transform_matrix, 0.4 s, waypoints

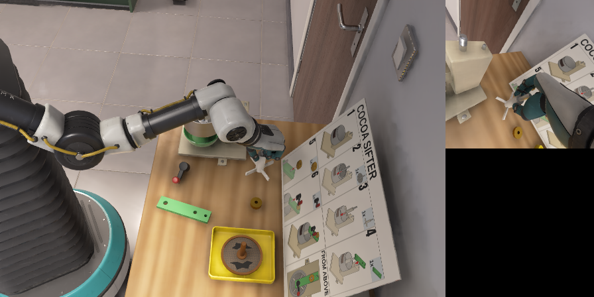R 634 -385 98, 0 0 -100, 100 0 0, 14, tips 15 34 124, 24 62 125, 6 63 124, -10 40 60, -21 40 55. Base. Camera 244 -880 924, 30 53 -79, 90 -44 4
matrix: 0.001 1.000 0.004 0.634 1.000 -0.001 -0.003 -0.385 -0.003 0.004 -1.000 0.098; gripper: 0.014; thumb: 0.015 0.034 0.124; index: 0.024 0.062 0.125; middle: 0.006 0.063 0.124; ring: -0.010 0.040 0.060; little: -0.021 0.040 0.055
base: 0.000 0.000 0.000

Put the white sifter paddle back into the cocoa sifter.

matrix: -0.070 0.998 -0.001 0.624 0.998 0.070 0.002 -0.362 0.002 -0.001 -1.000 0.194; gripper: 0.000; thumb: 0.017 0.047 0.119; index: 0.023 0.055 0.123; middle: 0.005 0.056 0.121; ring: -0.010 0.041 0.057; little: -0.021 0.041 0.052
